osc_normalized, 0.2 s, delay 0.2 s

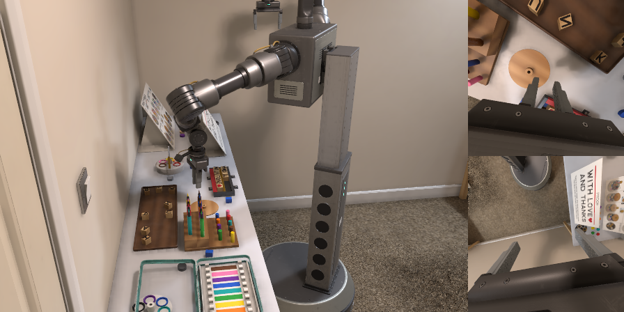R 343 -353 1389, 0 0 -100, 84 54 0, 110. L 343 395 876, 3 4 -100, 77 -64 0, 29. Base. Camera -450 1698 1706, 39 -82 -42, -90 -43 -1

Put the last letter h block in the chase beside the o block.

[0.000, 0.000, 0.000, 0.000, 0.000, 0.000, -1.00, 0.028, 0.340, 0.039, 0.023, -0.005, 0.133, 0.48, 0.000, 0.000, 0.000]
